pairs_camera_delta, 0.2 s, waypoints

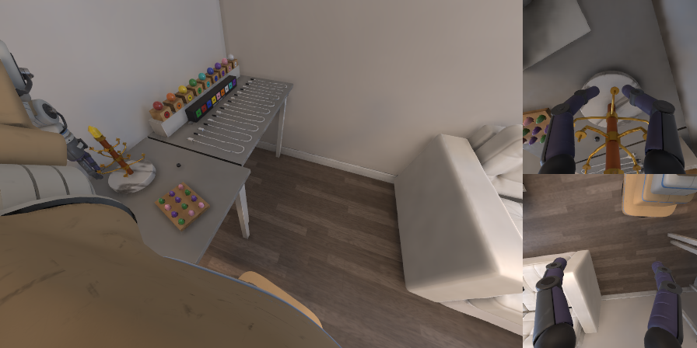R 488 186 213, 0 64 77, -85 -41 34, 126, tips 0 -74 146, 0 74 147. L -602 -7 641, 0 64 77, -65 -59 49, 34, tips 0 26 146, 0 -24 146. Base. Head 32 50. Camera 585, 0 -64 -77

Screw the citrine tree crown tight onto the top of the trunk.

R: position x=+0 y=+0 z=+0 rotation rx=+0.0 ry=+0.0 rz=+0.0 | L: position x=+0 y=+0 z=+0 grip=-2 thumb thumb_x=+0 thumb_y=-2 thumb_z=+0 index index_x=+0 index_y=+0 index_z=+0 | base forward=+0 left=+0 turn_left=+0.0 | head pan=-0.1 tilt=+0.0
